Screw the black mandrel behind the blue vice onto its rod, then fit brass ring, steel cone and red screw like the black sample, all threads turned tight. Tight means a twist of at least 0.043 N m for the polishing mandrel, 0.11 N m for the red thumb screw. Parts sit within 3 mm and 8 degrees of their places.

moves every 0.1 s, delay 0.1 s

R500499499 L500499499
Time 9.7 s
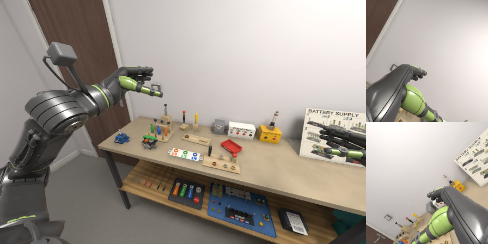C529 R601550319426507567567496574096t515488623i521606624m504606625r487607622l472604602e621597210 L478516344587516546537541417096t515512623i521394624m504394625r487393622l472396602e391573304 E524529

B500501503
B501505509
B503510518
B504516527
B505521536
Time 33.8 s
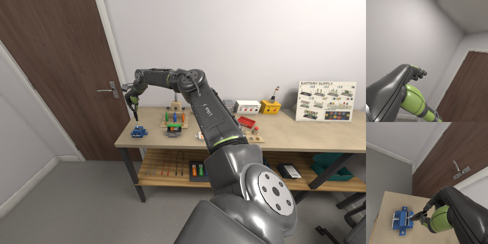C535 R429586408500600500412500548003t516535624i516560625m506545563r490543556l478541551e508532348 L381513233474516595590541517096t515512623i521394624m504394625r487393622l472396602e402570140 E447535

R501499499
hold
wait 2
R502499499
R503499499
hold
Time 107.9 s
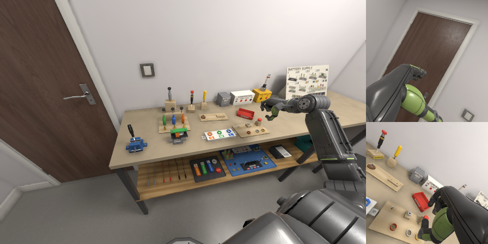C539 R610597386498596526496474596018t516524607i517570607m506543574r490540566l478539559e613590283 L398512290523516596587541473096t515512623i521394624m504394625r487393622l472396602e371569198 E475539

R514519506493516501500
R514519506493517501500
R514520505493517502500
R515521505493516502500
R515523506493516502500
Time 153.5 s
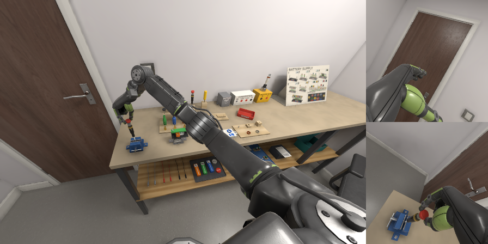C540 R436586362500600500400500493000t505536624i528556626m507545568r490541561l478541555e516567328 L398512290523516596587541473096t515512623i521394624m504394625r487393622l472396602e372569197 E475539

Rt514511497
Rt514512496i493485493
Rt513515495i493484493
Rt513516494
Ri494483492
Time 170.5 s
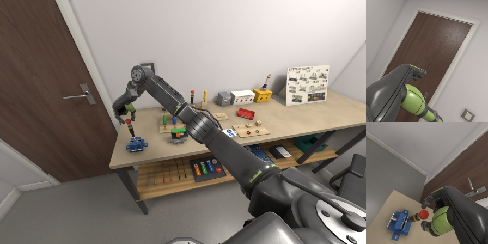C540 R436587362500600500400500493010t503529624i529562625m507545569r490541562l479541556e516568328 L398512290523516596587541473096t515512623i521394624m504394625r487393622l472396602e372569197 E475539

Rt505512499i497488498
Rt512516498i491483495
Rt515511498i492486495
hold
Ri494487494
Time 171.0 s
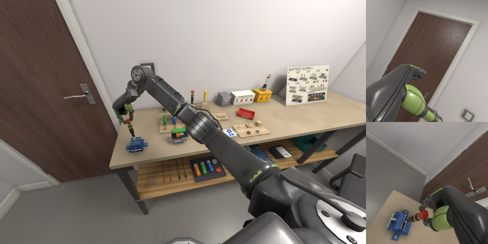C540 R436587362500600500400500493003t506533625i527556626m507545569r490541562l479541556e516568328 L398512290523516596587541473096t515512623i521394624m504394625r487393622l472396602e372569197 E475539

Rt514513496i494486493
R502500499t514515495i494485493
Rt514516494i494485493
Rt513517494i494484493
Rt513518494
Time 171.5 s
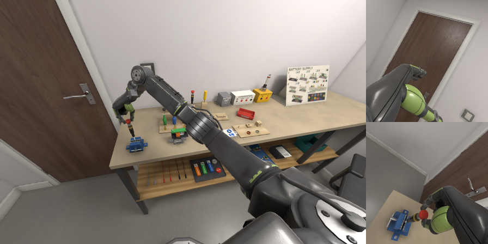C540 R436587362500600500400500492007t510530624i522560626m507545569r490541562l479541556e516568328 L398512290523516596587541473096t515512623i521394624m504394625r487393622l472396602e372569197 E475539

Ri497482493
Rt505500500i496501500
Rt504498500i497503500
Rt502496499i498504499
Rt500497499i502503499
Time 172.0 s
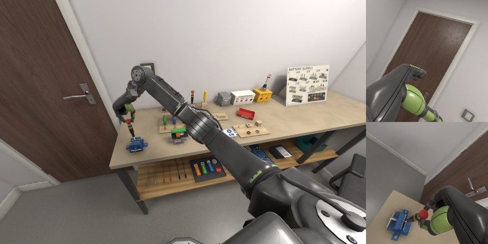C540 R436587362500600500400500492013t517527625i515564626m507545569r490541562l479541556e516568328 L398512290523516596587541473096t515512623i521394624m504394625r487393622l472396602e372569197 E475539

Rt493499500i507501500
Rt487503500i512498500
Rt486507500i513494500
Rt491508500i508492500
Rt501511499i500490498
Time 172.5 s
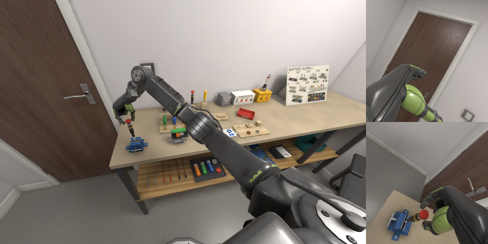C540 R436587362500600500400500493007t502531624i530560626m507545569r490541562l479541556e516568328 L398512290523516596587541473096t515512623i521394624m504394625r487393622l472396602e372569197 E475539

Rt510515498i493485496
Rt513516497i491483494
Rt515510498i493487495
Rt515511498
Rt515512497i494487494
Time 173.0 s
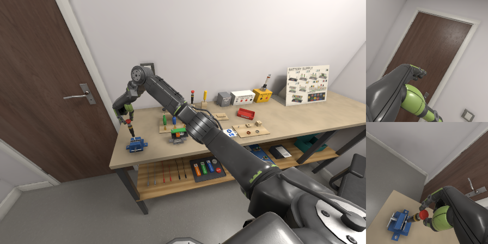C540 R436587362500600500400500493003t506533625i527557626m507545569r490541562l479541556e516568328 L398512290523516596587541473096t515512623i521394624m504394625r487393622l472396602e372569197 E475539

Rt514514495i493486493
Rt514515495i493485493
Rt513517494
Rt513518494i496483493
Rt512519493
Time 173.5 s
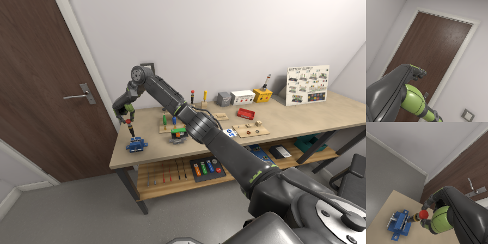C540 R436587362500600500400500492008t511530625i520560626m507545569r490541562l479541556e516568328 L398512290523516596587541473096t515512623i521394624m504394625r487393622l472396602e372569197 E475539

Rt510520493
Rt503499499i497501499
Rt501496500i498504500
Ri499504500
Rt496498500i505502500
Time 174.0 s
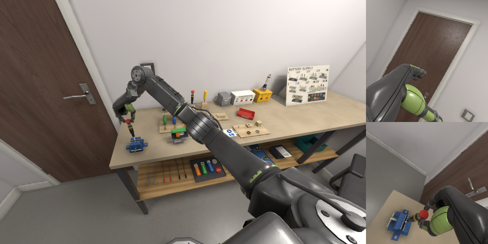C540 R436587362500600500400500492014t517526625i515564626m507545569r490541562l479541556e516568328 L398512290523516596587541473096t515512623i521394624m504394625r487393622l472396602e372569197 E475539

Rt489501500i510499500
Rt485505500i513495500
Rt487507500i511494500
Rt497509499i504492499
Rt507513498i495487496
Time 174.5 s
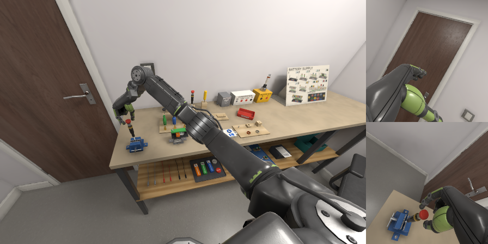C540 R436587362500600500400500493005t501532625i531559626m507545569r490541562l479541556e516568328 L398512290523516596587541473096t515512623i521394624m504394625r487393622l472396602e372569197 E475539

Rt513516497i491483494
Rt515511498i492486495
hold
Rt515512497
hold
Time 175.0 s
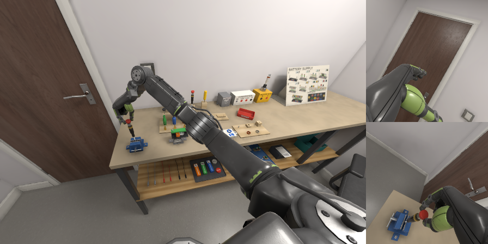C540 R436587362500600500400500493004t506533625i526558626m507545569r490541562l479541556e516568328 L398512290523516596587541473096t515512623i521394624m504394625r487393622l472396602e372569197 E475539

Rt514515495i494485493
Rt514516494i493484492
hold
Rt512519494i496482493
Rt509520493
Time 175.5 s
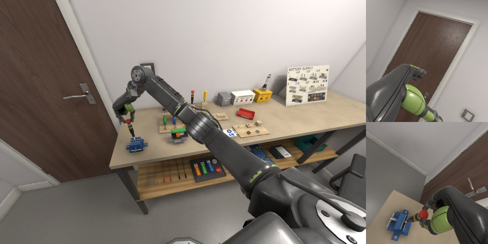C540 R436587362500600500400500493009t515529625i517561626m507545569r490541562l479541556e516568328 L398512290523516596587541472096t515512623i521394624m504394625r487393622l472396602e372569197 E475539

Rt502500499i498501500
Rt500497499i499503500
Rt500496500i500504500
Rt497497500i502503500
Rt491499500i508501500
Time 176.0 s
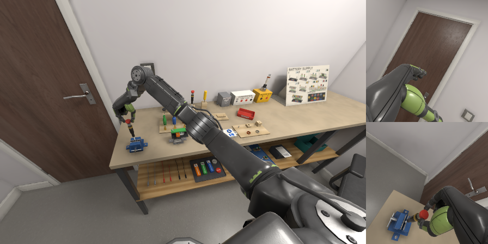C540 R436587362500600500400500493014t517526624i516565626m507545569r490541562l479541556e516568328 L398512290523516596587541473096t515512623i521394624m504394625r487393622l472396602e372569197 E475539

Rt486504500i513497500
Rt486507500i513493500
Rt493508500i507492499
Rt503511499i498489497
Rt511515498i492484495
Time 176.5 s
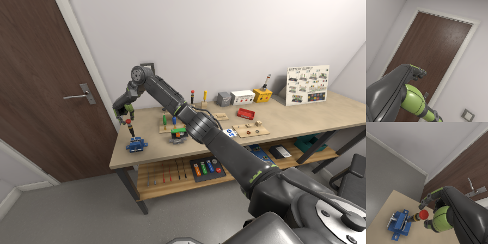C540 R436587362500600500400500493002t502534624i530556625m507545569r490541562l479541556e516568328 L398512290523516596587541473096t515512623i521394624m504394625r487393622l472396602e372569197 E475539

Rt513516497i491484494
Rt515511498i493487495
hold
Rt515513496
Rt514514495i494486493
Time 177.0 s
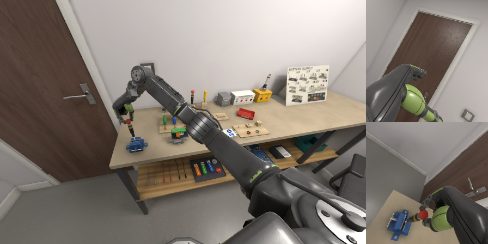C540 R436587362500600500400500493004t507532625i527557626m507545569r490541562l479541556e516568328 L398512290523516596587541472096t515512623i521394624m504394625r487393622l472396602e372569197 E475539

Rt514516494i493485492
Rt513517494
Rt512519493i496483493
R502499499i498482493
hold
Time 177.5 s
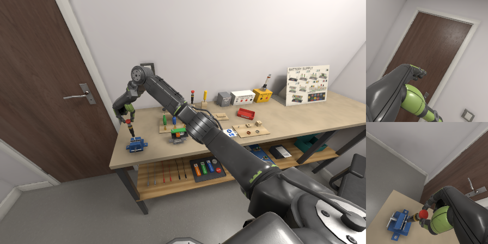C540 R436587362500600500400500493009t515530625i518561626m507545569r490541562l479541556e516568328 L398512290523516596587541473096t515512623i521394624m504394625r487393622l472396602e372569197 E475539

Rt502498500i497502500
Rt501495500i499505500
Rt499496500i500504500
Rt494498500i506502500
Rt488502500i511498500
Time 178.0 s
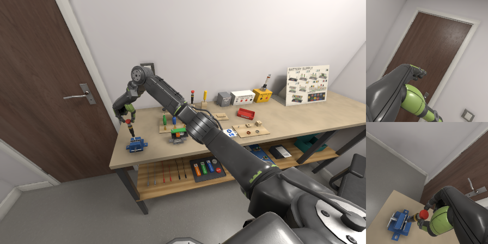C540 R436587362500600500400500493015t516525625i517565626m507545569r490541562l479541556e516568328 L398512290523516596587541473096t515512623i521394624m504394625r487393622l472396602e372569197 E475539

Rt485506500i513495500
Rt490508500i510493500
Rt499510499i502491499
Rt508514498i494486496
Rt513516497i491483494
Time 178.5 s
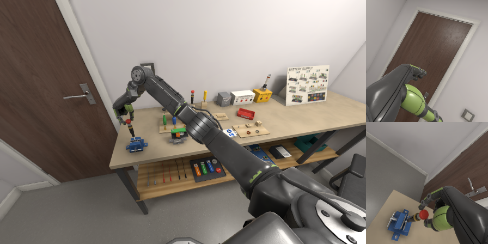C540 R436587362500600500400500493000t503535624i529556625m507545569r490541562l479541556e516568328 L398512290523516596587541473096t515512623i521394624m504394625r487393622l472396602e372569197 E475539

Rt515510498i493487495
Rt515510498
Rt514511497i493486494
Rt514513496i493486493
Rt513515495i493485493
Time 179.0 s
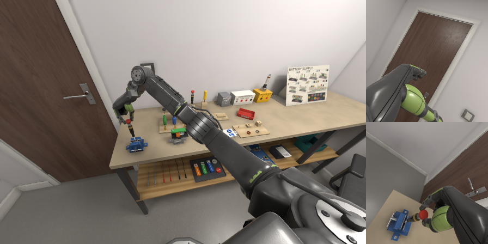C540 R436587362500600500400500493005t508531625i525558626m507545569r490541562l479541556e516568328 L398512290523516596587541473096t515512623i521394624m504394625r487393622l472396602e372569197 E475539

Rt513517494
Rt512518493i496483493
Rt511520493
hold
Rt502500500i497501500
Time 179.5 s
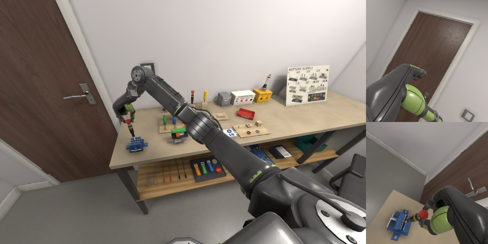C540 R436587362500600500400500493009t516529625i517561626m507545569r490541562l479541556e517568328 L398512290523516596587541472096t515512623i521394624m504394625r487393622l472396602e372569197 E475539

Rt501497500i498504500
Rt501496499i499504499
Rt497497499i503503499
Rt490500500i509500500
Rt485504500i513496500
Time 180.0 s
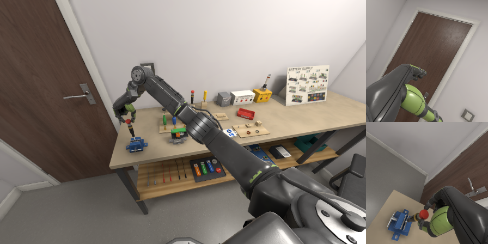C540 R436587362500600500400500493015t513525624i519565625m507545569r490541562l479541556e516568328 L398512290523516596587541473096t515512623i521394624m504394625r487393622l472396602e372569197 E475539

Rt487507500i512493500
Rt495509499i505492499
Rt505513499i497488498
Rt512516498i492484495
Rt515511499
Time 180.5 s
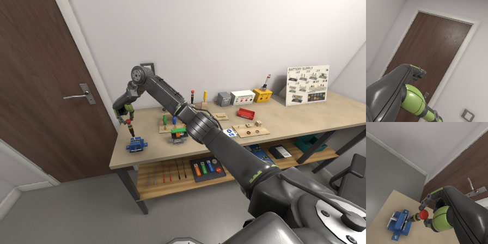C540 R436587362500600500400500493000t504535624i529555625m507545569r490541562l479541556e516568328 L398512290523516596587541473096t515512623i521394624m504394625r487393622l472396602e372569197 E475539

Ri493487495
Rt514511497
Rt514512496i492486493
Rt514514495
Rt514515494
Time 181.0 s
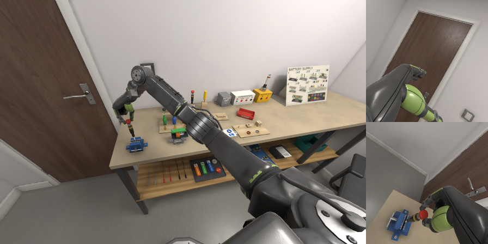C540 R436587362500600500400500492006t508531625i524558626m507545569r490541562l479541556e516568328 L398512290523516596587541473096t515512623i521394624m504394625r487393622l472396602e372569197 E475539

Rt513517494i495484493
Rt512519493
Ri497482493
Rt504500500i496501500
Rt503498500i497503500
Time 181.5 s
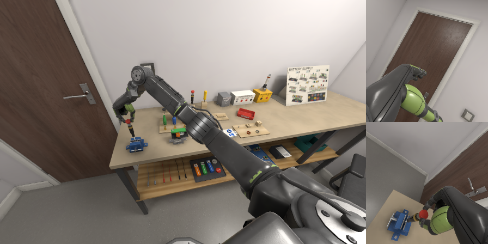C540 R436587362500600500400500493010t516529625i517562626m507545569r490541562l479541556e516568328 L398512290523516596587541473096t515512623i521394624m504394625r487393622l472396602e372569197 E475539

Rt502496500i498504500
Rt499497499i501503499
Rt493499500i507501500
Rt487503500i512498500
Rt486506500i514494500
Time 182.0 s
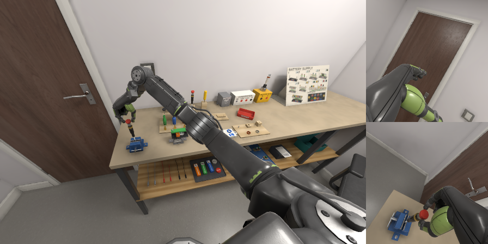C540 R436587362500600500400500493014t510526625i522565626m507545569r490541562l479541556e516568328 L398512290523516596587541473096t515512623i521394624m504394625r487393622l472396602e372569197 E475539

Rt491508499i508493499
Rt501511499i500490498
Rt510515498i493485496
Rt513516497i491483494
Rt515510498i493487495
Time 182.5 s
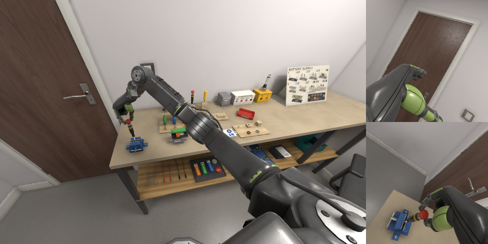C540 R436587362500600500400500493000t504535624i528556625m507545569r490541562l479541556e516568328 L398512290523516596587541473096t515512623i521394624m504394625r487393622l472396602e372569197 E475539

Ri493487495
Rt514512497i493487494
Rt514514496
R502500499t513516495i494485493
Rt513517494
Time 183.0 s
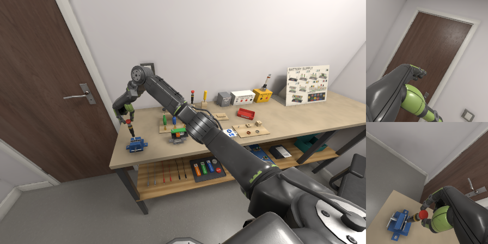C540 R436587362500600500400500493006t509531625i523559626m507545569r490541562l479541556e516568328 L398512290523516596587541472096t515512623i521394624m504394625r487393622l472396602e372569197 E475539

Rt512518493i496483493
hold
Rt509520493
Rt503499500i497502500
Rt502496500i497505500
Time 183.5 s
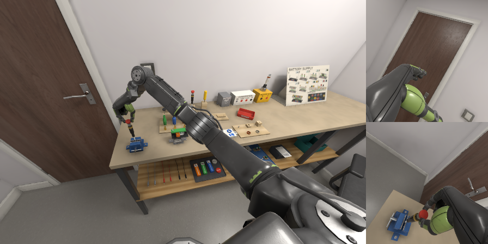C540 R436587362500600500400500493010t516529625i517561626m507545569r490541562l479541556e516568328 L398512290523516596587541472096t515512623i521394624m504394625r487393622l472396602e372569197 E475539

hold
Rt496498499i504502499
Rt489501500i510499500
Rt486505500i514495500
Rt488507500i512494500
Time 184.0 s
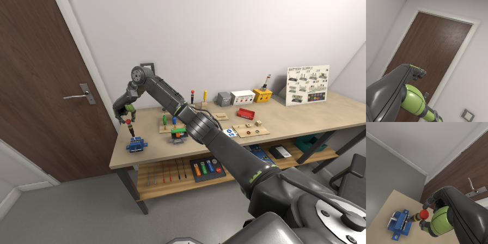C540 R436587362500600500400500493012t507527625i526564626m507545569r490541562l479541556e516568328 L398512290523516596587541473096t515512623i521394624m504394625r487393622l472396602e372569197 E475539

Rt497509500i504491499
Rt507513499i495487497
Rt512516497i490483494
Rt515511498i492487495
hold
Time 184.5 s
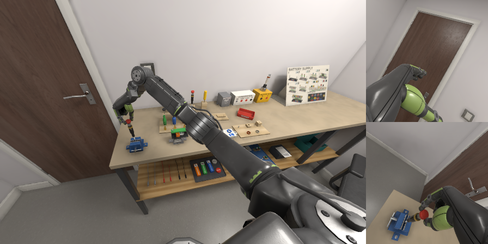C540 R436587362500600500400500493002t505534625i527556626m507545569r490541562l479541556e516568328 L398512290523516596587541473096t515512623i521394624m504394625r487393622l472396602e372569197 E475539

Rt514512497
Rt513514496i493486494
Rt513515495i493485493
Rt513517494
Rt512518493i496483492
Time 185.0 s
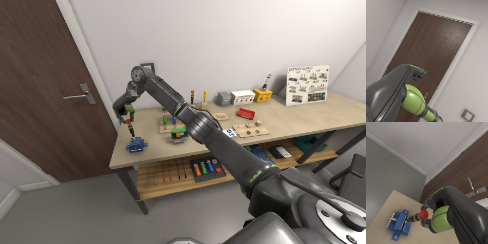C540 R436587362500600500400500492007t511530625i522559626m507545569r490541562l479541556e516568328 L398512290523516596587541473096t515512623i521394624m504394625r487393622l472396602e372569197 E475539

Rt511519493
Rt509520493i498482493
Rt502500499i498501500
Rt500497499i499503500
Rt500496500i500504500
